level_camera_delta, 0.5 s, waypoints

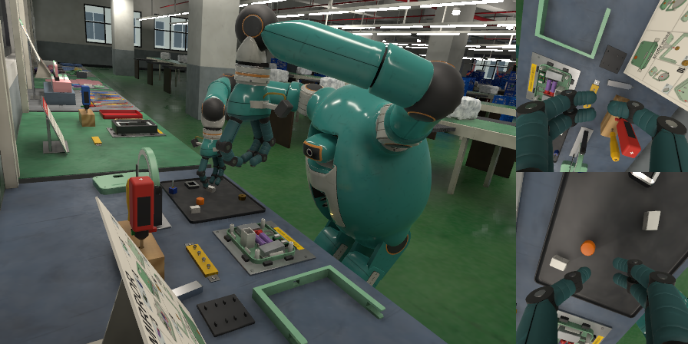R -119 403 1077, 1 100 -1, 50 0 86, 29, tips 0 -23 146, 12 22 147, -12 22 147. L -9 193 612, -2 100 0, -65 -1 -76, 13, tips 0 15 129, 12 -14 131, -12 -14 131. Base. Camera 483, 3 31 95, 100 -9 0

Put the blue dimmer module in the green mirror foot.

R491507510502497502501t500500500i500499500m500500500 L500500500500500500499t500500499i500500500m500500500 B500500500
